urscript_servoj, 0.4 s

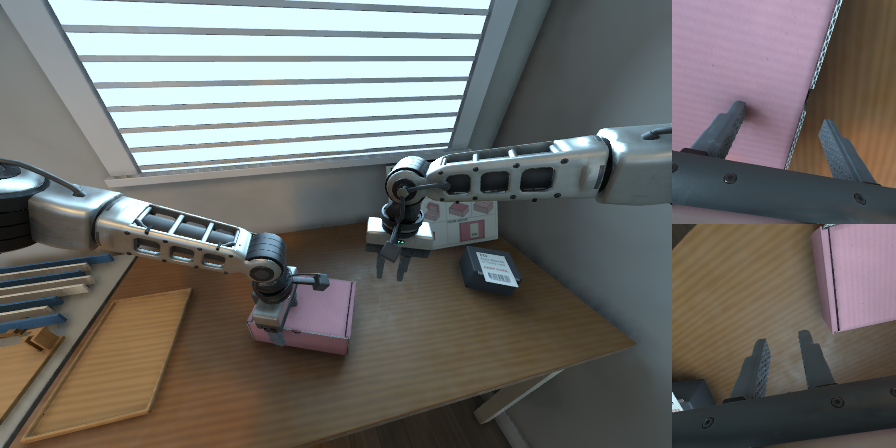R joints 105 25 -113 96 -78 73 73, 448 -88 188, 0 0 -100, 11 99 0, 30. L joints 95 35 -120 113 78 -62 -15, 389 130 87, 8 -1 -100, -99 10 -8, 76. Torso joints 438. Base. Camera 126 5 547, 80 5 -59, 6 -100 0
servoj([1.8380, 0.4399, -1.9726, 1.6814, -1.3544, 1.2689, 1.2681]) # right
rq_move(184) # right
servoj([1.6633, 0.6162, -2.0980, 1.9800, 1.3606, -1.0808, -0.2612]) # left
rq_move(79) # left
set_torso([0.438])
set_base([0.000, 0.000, 0.0000])

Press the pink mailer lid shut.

servoj([1.7275, 0.6709, -2.0651, 2.0196, 1.4375, -1.1352, -0.3124]) # left
set_base([0.000, 0.000, 0.0001])
